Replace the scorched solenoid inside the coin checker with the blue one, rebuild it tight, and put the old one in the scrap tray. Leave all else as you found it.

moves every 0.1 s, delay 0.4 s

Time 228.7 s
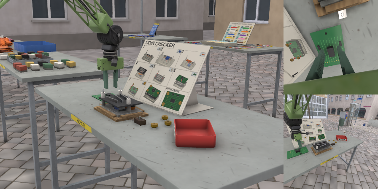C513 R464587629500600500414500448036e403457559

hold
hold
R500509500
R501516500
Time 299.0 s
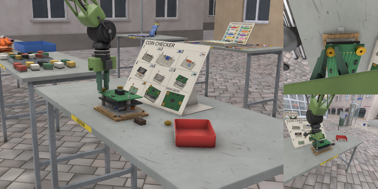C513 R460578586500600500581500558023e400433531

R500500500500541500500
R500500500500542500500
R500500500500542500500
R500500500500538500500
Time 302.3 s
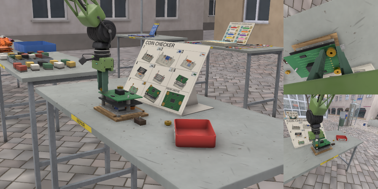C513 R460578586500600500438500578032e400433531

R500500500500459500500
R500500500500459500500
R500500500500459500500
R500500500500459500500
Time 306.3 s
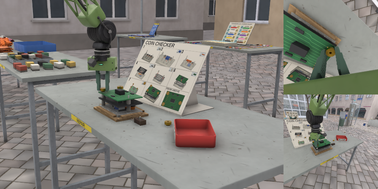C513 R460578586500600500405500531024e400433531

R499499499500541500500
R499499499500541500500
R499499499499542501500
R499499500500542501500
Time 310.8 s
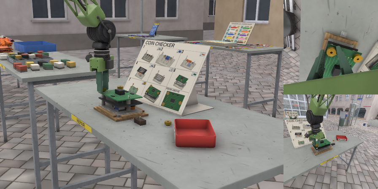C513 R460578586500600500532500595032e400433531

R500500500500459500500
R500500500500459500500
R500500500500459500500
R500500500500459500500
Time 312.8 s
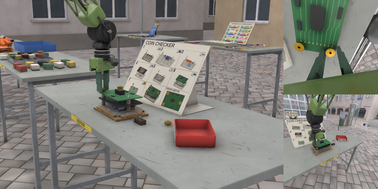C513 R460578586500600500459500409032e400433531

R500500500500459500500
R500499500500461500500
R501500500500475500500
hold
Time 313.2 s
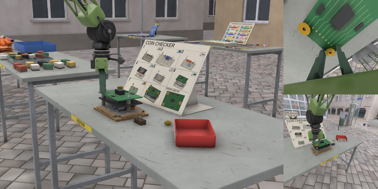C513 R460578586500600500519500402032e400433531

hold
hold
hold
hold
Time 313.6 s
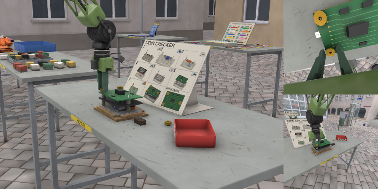C513 R460578586500600500553500416032e400433531

R500501500
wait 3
R500500500500517500481
R500500500500534500500
R500500500500540500500
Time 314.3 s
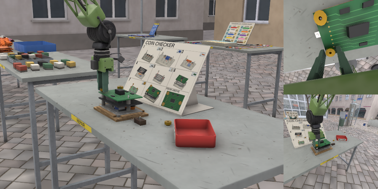C513 R460578586500600500553500415032e400433531

R500500500500541500500
R500500500500541500500
R500500500500541500500
R500500500500541500500
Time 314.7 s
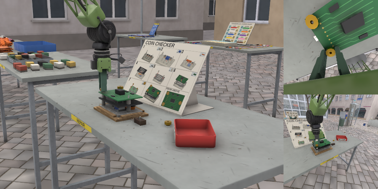C513 R460578586500600500517500401025e400433531

R500500500500542500500
R500500500500542500500
R500500499500541500500
R500500499500541500500
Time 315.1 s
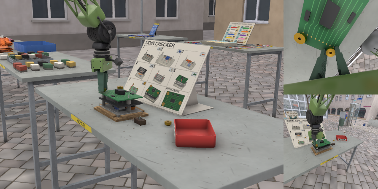C513 R460578586500600500458500409025e400433531

R500500499500541500500
R500500500500541500500
R500500500500542500500
R500500499500542500500
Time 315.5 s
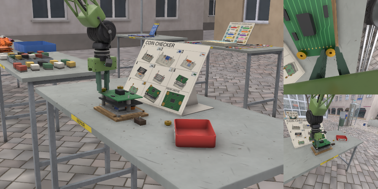C513 R460578586500600500413500450025e400433531

R500500499500541500500
R500500499500541500500
R499500499500541500500
R499500499500541500500
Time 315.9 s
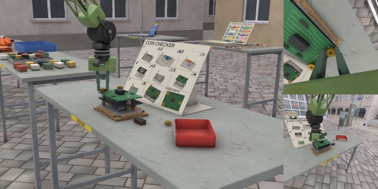C513 R460578586500600500400500509025e400433531

R499500499500541500500
R499500499500541500500
R499500499500542500500
R499500500500542500500
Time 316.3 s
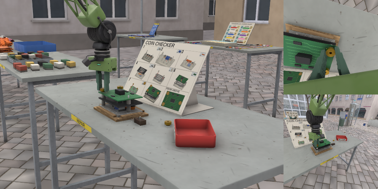C513 R460579586500600500423500564025e400433531

R499500500500541500500
R499500500500541500500
R499500500500541500500
R499500500500541500500
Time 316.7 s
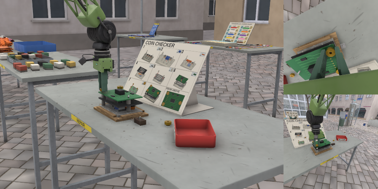C513 R461579586500600500474500596025e400433531

R499500500500541500500
R499500500500542500500
R499500500500542500500
R499500500500541500500
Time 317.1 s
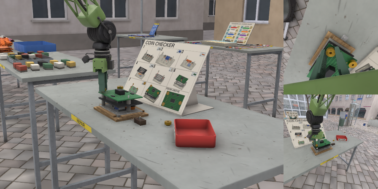C513 R461579586500600500533500594025e400433531

R499500500500541500500
R499500501500541500500
R499500501500541500500
R499500501500541500500
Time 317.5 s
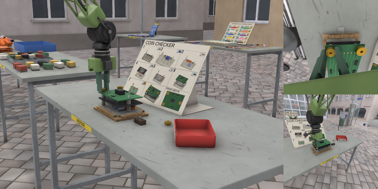C513 R460579586500600500581500558025e400433531

R500500500500541500500
R500500500500541500500
R500500500500542500500
R500500500500539500500
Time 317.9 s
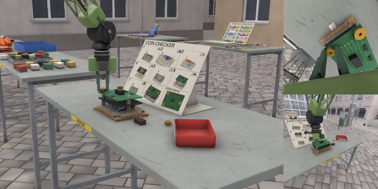C513 R460579586500600500600500501025e400433531

R500500500500524500500
R500499500500509500500
hold
hold
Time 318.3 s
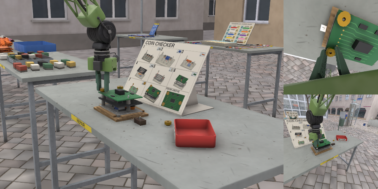C513 R460579586500600500584500445025e400433531

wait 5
R500499500500483500510
R500499500500465500507
R500499500500458500500
R500500500500458500500
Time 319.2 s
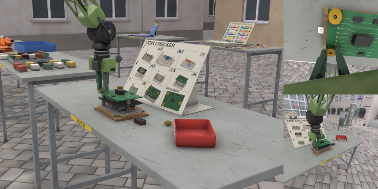C513 R460579586500600500579500439025e400433531

R500500500500458500500
R500500500500457500500
R500500500500457500500
R500500500500458500500
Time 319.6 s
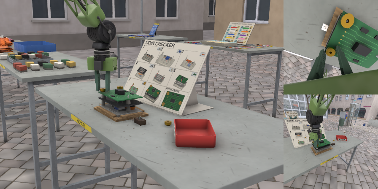C513 R460578586500600500598500482032e400433531

R500500500500458500500
R500500500500458500500
R500500500500458500500
R500500500500458500500
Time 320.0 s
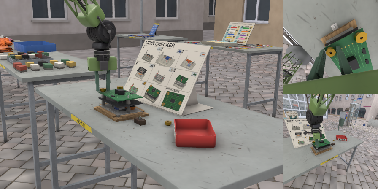C513 R460578586500600500590500543032e400433531

R500500500500458501500
R500500500500458500500
R501500500500458500500
R500500500500457500500
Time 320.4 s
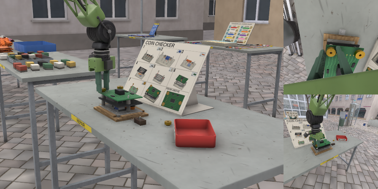C513 R460578586500600500548500587032e400433531

R500500500500457500500
R500500499500458500500
R500500500500458500500
R500500500500458500500
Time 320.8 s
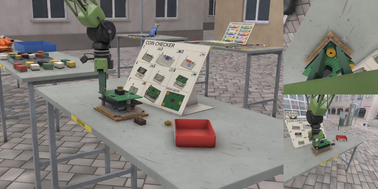C513 R460578586500600500488500599032e400433531

R500500500500458500500
R500500500500458500500
R500500500500458500500
R500500500500458500500
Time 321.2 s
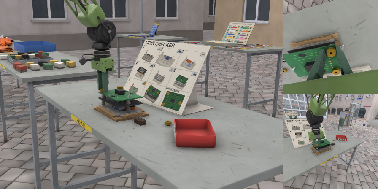C513 R460578586500600500432500574032e400433531

R500500500500457500500
R500500500500457500500
R500499500500458500500
R500500500500458500500
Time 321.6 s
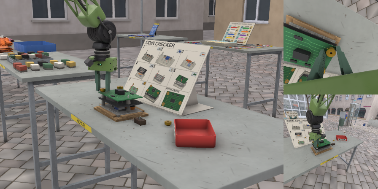C513 R460578586500600500402500521032e400433531

R500501500500458500500
R500500500500458500500
R500499500500458500500
R500500500500458500500
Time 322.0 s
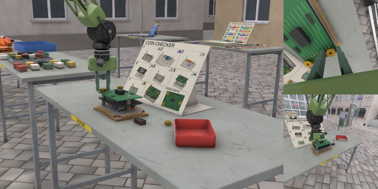C513 R460578586500600500409500459032e400433531

R500500500500458500500
R500500500500463500500
R500500500500478500500
hold
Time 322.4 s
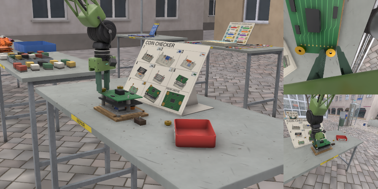C513 R460578586500600500449500414032e400433531

hold
hold
hold
R500501500
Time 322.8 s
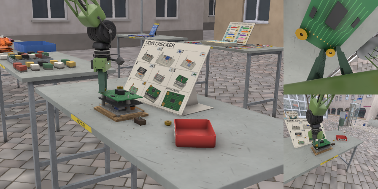C513 R460578586500600500490500401032e400433531

hold
hold
hold
R500500500500517500481
R500500500500535500500
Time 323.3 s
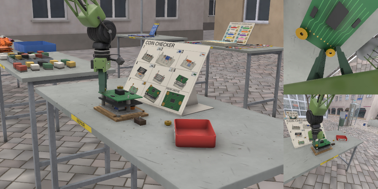C513 R460578586500600500490500401032e400433531

R500500500500542500500
R500500500500541500500
R499500500500541500500
R499500500500542500500
R499500500500542500500
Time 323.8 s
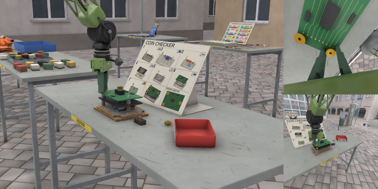C513 R460578586500600500458500409024e400433531

R500500500500542500500
R500500500500542500500
R500500500500542500500
R500500500500542500500
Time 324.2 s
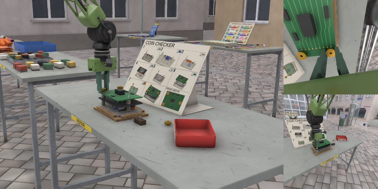C513 R460579586500600500414500449023e400433531

R500500500500542500500
R500500500500541500500
R500500500500542500500
R500500500500542500500
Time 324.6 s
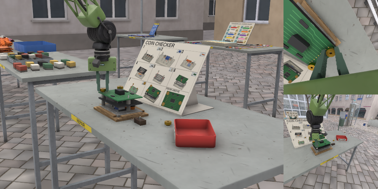C513 R460579586500600500400500509023e400433531

R500500500500542500500
R500500500500543500500
R500500500500543500500
R500500500500543500500
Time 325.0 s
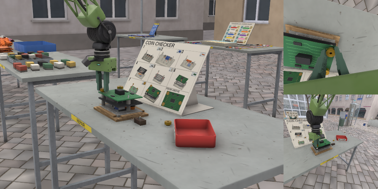C513 R460579586500600500424500565023e400433531

R500500499500543500500
R500500499500543500500
R500500499500544500500
R500500499500539500500
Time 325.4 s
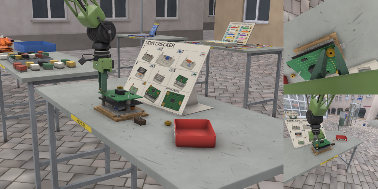C513 R460579586500600500475500597023e400433531

R500500499500523500500
hold
hold
R500500499499517500500
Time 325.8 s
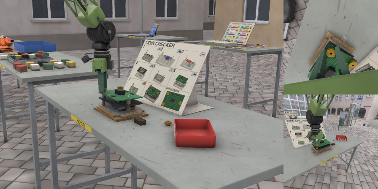C513 R460579586500600500534500594025e400433531

R500500499500534500500
R500500499500533500500
R500500499500519501500
hold
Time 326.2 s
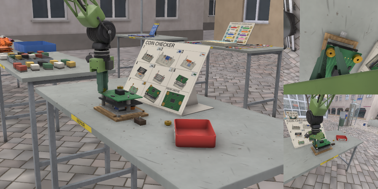C513 R460579586500600500549500587024e400433531

hold
R500500499500518500500
R500500499499535500500
R500500500499535500500
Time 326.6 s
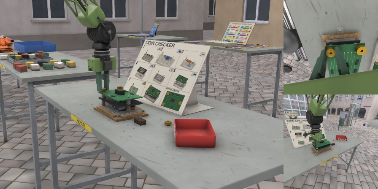C513 R460579586500600500576500565024e400433531

R499500500500519500500
hold
hold
R500500500500500500510
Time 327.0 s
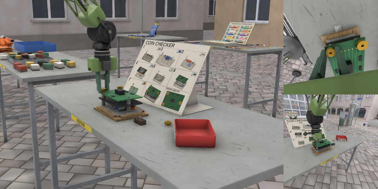C513 R460579586500600500592500539025e400433531

R500500500500500500509
hold
hold
R500500500500499500500
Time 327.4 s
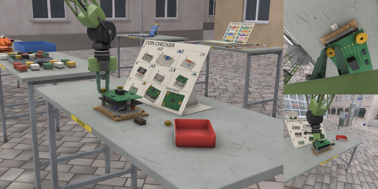C513 R460579586500600500596500529024e400433531

R500497500500493500500
R500494500500487500500
R500490500500478500500
R501487499500471500500
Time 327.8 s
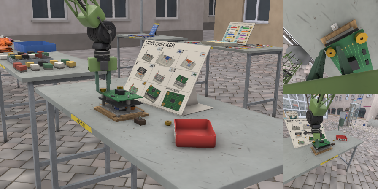C513 R460579586500600500596500529033e400433531

R509483492500468500500
R521482484500468500504
R532488476500468500500
R539496471500468500500
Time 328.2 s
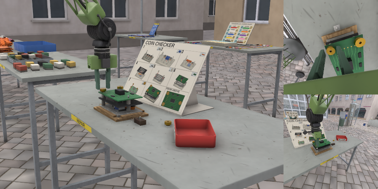C513 R460575586500600500583500557033e399431530

R541503468500468500500
R542506469500468500500
R541508469500467500500
R541510469500467500500
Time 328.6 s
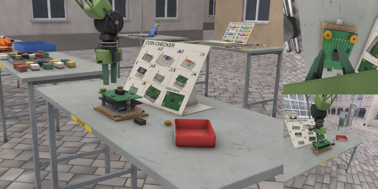C513 R472570576500600500548500588037e403431523

R541511469500468499500
R540513469499468499500
R540515470499467499500
R540516470500467500500
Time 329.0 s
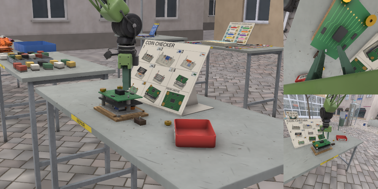C513 R490573563499600501502500600037e415435516

R539519471500468500500
R537521472500468500500
R533523475500467499500
R528524479500468499500
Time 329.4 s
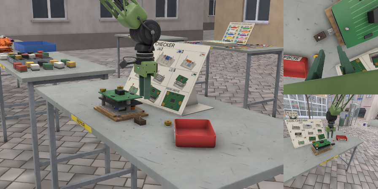C513 R507579549500600500455500589037e427442510

R518521487500474499500
R509518493500481500500
R503509497500489500500
hold
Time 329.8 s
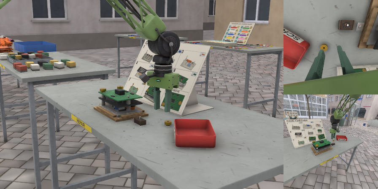C513 R521588538500600500419500559037e438452505

hold
hold
R500501500
hold
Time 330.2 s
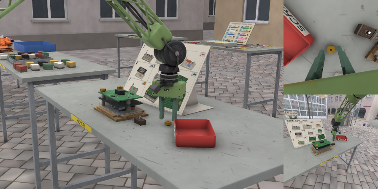C513 R523593536500600500410500543037e441455504

R500501501
hold
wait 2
R500507500
R500513500
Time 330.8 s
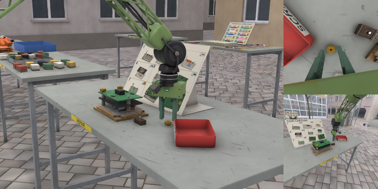C513 R523593537500600500410500543037e441455504

R501513501
R500507501
R500503500
hold
